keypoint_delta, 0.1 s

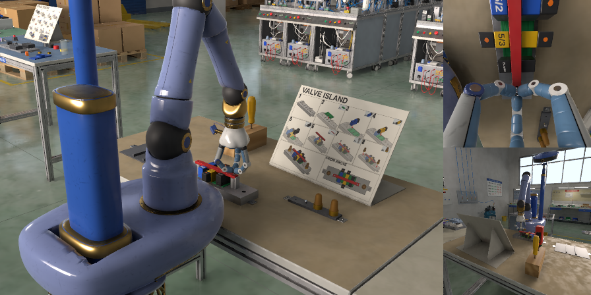R 40 640 1459, 0 100 0, 97 0 24, 5, tips 0 -11 132, 9 5 132, -9 5 132. Base. Camera 716, 0 36 93, 100 0 0

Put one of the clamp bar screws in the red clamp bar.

R500502500505500501495500499t500502499i497499497m504498497 B500500500
